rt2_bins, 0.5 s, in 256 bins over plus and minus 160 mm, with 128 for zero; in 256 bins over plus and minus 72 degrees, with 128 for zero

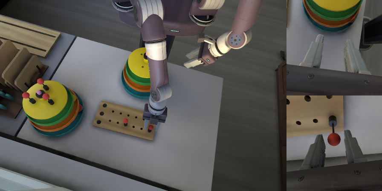R 595 36 84, 33 0 -94, 1 100 0, 38. L 317 147 245, -8 -53 -84, -99 14 0, 40. Base. Camera 837 -24 887, -44 0 -90, -16 98 8

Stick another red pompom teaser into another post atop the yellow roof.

0 128 128 126 128 128 128 220 128 128 128 128 128 128 145 128 128 128
